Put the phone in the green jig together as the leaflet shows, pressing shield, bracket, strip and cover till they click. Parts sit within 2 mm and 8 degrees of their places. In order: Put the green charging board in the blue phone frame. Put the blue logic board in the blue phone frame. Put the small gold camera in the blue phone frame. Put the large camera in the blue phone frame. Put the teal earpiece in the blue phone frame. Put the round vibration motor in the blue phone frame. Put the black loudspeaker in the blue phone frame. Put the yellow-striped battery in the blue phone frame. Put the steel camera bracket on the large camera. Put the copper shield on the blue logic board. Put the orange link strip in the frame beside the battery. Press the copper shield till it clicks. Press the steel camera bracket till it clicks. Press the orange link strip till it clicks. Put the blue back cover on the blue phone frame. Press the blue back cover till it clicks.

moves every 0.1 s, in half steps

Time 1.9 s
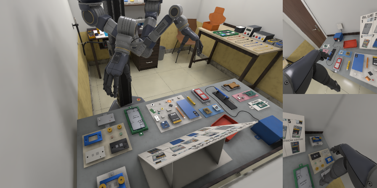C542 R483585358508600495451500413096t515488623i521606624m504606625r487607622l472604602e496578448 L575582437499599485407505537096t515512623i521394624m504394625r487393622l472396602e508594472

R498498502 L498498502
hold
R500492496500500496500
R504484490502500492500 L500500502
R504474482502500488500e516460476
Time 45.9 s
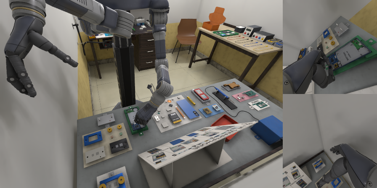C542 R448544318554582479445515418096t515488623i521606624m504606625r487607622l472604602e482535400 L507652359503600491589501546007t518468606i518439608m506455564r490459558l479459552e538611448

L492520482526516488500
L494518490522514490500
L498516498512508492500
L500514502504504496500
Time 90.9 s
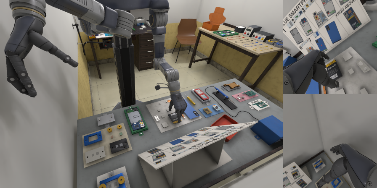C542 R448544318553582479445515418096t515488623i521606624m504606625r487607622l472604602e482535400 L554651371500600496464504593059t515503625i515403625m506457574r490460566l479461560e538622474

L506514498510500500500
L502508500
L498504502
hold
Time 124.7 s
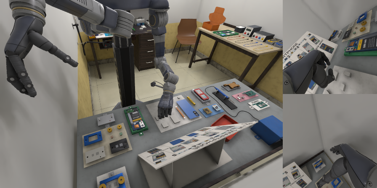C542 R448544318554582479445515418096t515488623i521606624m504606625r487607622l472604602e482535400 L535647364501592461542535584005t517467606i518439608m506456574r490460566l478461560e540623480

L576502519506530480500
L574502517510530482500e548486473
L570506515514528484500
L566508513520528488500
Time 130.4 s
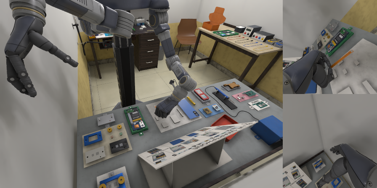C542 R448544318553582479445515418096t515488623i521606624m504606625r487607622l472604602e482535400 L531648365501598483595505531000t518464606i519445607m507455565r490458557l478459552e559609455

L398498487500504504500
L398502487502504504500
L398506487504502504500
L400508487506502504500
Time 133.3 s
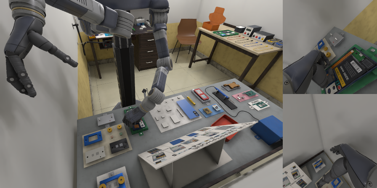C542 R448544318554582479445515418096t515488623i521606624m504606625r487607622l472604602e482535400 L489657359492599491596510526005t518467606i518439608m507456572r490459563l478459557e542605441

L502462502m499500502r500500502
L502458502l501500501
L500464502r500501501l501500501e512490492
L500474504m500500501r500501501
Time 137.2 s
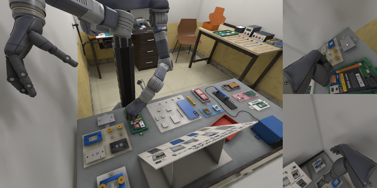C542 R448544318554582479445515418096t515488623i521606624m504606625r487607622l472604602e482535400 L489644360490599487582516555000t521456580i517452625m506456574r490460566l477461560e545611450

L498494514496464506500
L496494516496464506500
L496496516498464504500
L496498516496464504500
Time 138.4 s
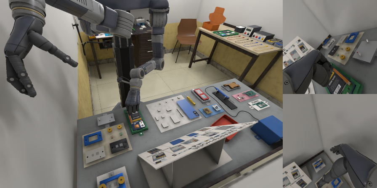C542 R448544318554582479445515418096t515488623i521606624m504606625r487607622l472604602e482535400 L487645370497596471513530595000t521456580i517452625m506456574r490460566l477461560e534622474

L496512514494464502500
L498512512494464500500
L496514510494464500500
L496514508494464500500
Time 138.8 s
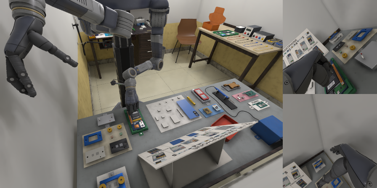C542 R448544318554582479445515418096t515488623i521606624m504606625r487607622l472604602e482535400 L486648372505594467487533593000t521456580i517452625m506456574r490460566l477461560e531622473

L498516506494466500500
L498516504494472500500
L500514502496484500500
L500514502498492500500
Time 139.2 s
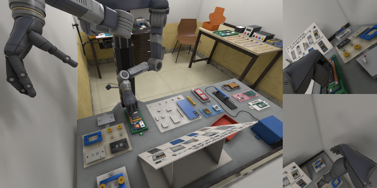C542 R448544318554582479445515418096t515488623i521606624m504606625r487607622l472604602e482535400 L486652372512593465469537587000t521456580i517452625m506456574r490460566l477461560e528621469

L500510502
L500506502
L500504502
hold
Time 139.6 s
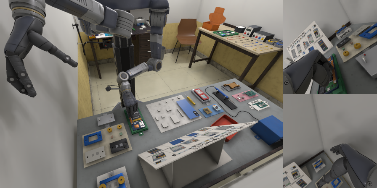C542 R448544318554582479445515418096t515488623i521606624m504606625r487607622l472604602e482535400 L486654372513593465467538587000t521456580i517452625m506456574r490460566l477461560e528621468

hold
hold
L502500502
hold
L502500500
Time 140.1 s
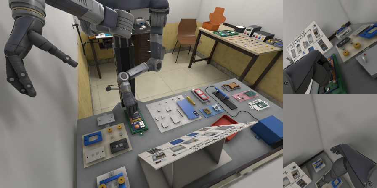C542 R448544318554582479445515418096t515488623i521606624m504606625r487607622l472604602e482535400 L486654372513593465468538587000t521456580i517452625m506456574r490460566l477461560e528621469

L502500500
hold
L502498502
L502494502
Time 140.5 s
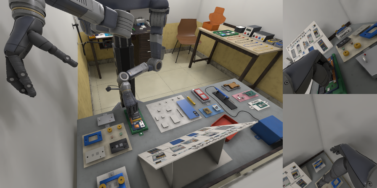C542 R448544318554582479445515418096t515488623i521606624m504606625r487607622l472604602e482535400 L486654372513593465468537587000t521456580i517452624m506456574r490460566l477461560e528621468

L500486502
L500476502
L500470502
L502470502
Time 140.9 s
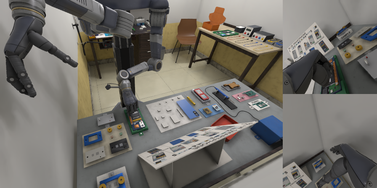C542 R448544318554582479445515418096t515488623i521606624m504606625r487607622l472604602e482535400 L486649372513593465468537587000t521456580i517452624m506456574r490460566l477461560e528621468

L502476502
L500488502
hold
hold
hold
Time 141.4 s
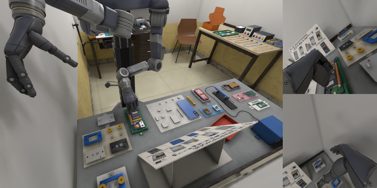C542 R448544318554582479445515418096t515488623i521606624m504606625r487607622l472604602e482535400 L487646372513593465468537587000t521456580i517452624m506456574r490460566l477461560e528621468

L504490498508506506500
L508482494518512510500
L514478484524516512500
L520480474526518514500
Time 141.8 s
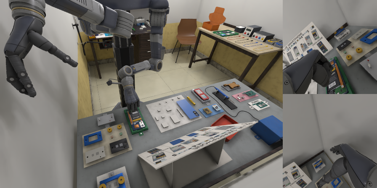C542 R448544318554582479445515418096t515488623i521606624m504606625r487607622l472604602e482535400 L487644371506596473471528592000t521456580i517452624m506456574r490460566l477461560e529620466

L528488462522522510500
L535496452514524504500
L534510456496522498500
L528522468478518494500
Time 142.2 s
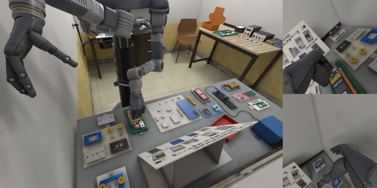C542 R448544318554582479445515418096t515488623i521606624m504606625r487607622l472604602e482535400 L494643361498599484488515598000t521456580i517452624m506456574r490460566l477461560e531618461

L520532482468514492500
L512538490470514494500
L504538498480510496500
L502530502488506498500
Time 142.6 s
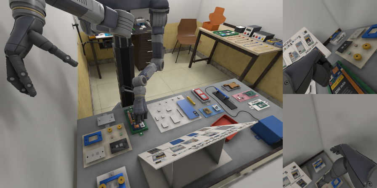C542 R448544318554582479445515418096t515488623i521606624m504606625r487607622l472604602e482535400 L498651357500594465499535594000t521456580i517452624m506456574r490460566l477461560e533621469

L500520502494502500500
L500510502
L500504502
L500502502
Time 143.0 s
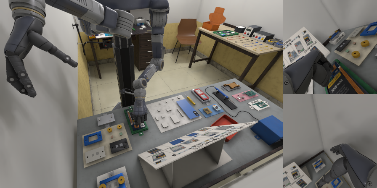C542 R448544318554582479445515418096t515488623i521606624m504606625r487607622l472604602e482535400 L498654357500593463500537593000t521456580i517452624m506456574r490460566l477461560e533622471

L500502502500494500500
L500502504500486500500
L500502504500484500500
L500502502500484500500
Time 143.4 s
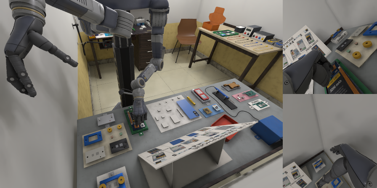C542 R448544318554582479445515418096t515488623i521606624m504606625r487607622l472604602e482535400 L498654357503593463492537592000t521456580i517452625m506456574r490460566l477461560e532621470

L500502502500482500500
L500500502500484500500
L500502502502490500500
hold
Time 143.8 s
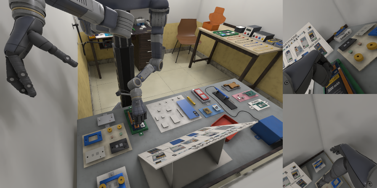C542 R448544318554582479445515418096t515488623i521606624m504606625r487607622l472604602e482535400 L498654357506593463482537591000t521456580i517452625m506456574r490460566l477461560e531621468

L502508504
L502514504
L504522506
L504530506
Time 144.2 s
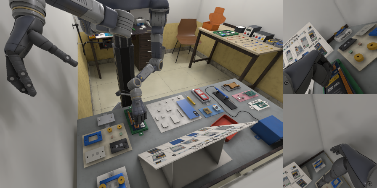C542 R448543319554582479445515418096t515488623i521606624m504606625r487607622l472604602e482535400 L497654357506592462482538591000t521456580i517452625m506456574r490460566l477461560e531621468

L506536506
L506542508
hold
L506540506
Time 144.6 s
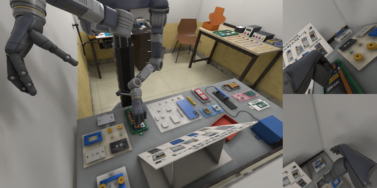C542 R448543319554582479445515418096t515488623i521606624m504606625r487607622l472604602e482535400 L497655358506592461482540590000t521456580i517451625m506456574r490460566l477461560e531621469

L506530502
L504520502
L504510500i501503499
L502502500
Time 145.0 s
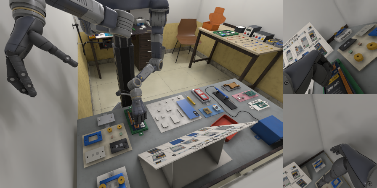C542 R448544318554582479445515418096t515488623i521606624m504606625r487607622l472604602e482535400 L497654357506593462482538591000t521456580i517452625m506456574r490460566l477461560e531621468

L502492502
L500484504i500502499
L500480502i500501500
L500482502i499499500
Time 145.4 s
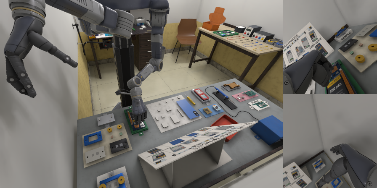C542 R448544318554582479445515418096t515488623i521606624m504606625r487607622l472604602e482535400 L498652357507593464482537591000t521456580i518454624m506456574r490460566l477461560e531621468

L500488502
hold
Li500501500
hold
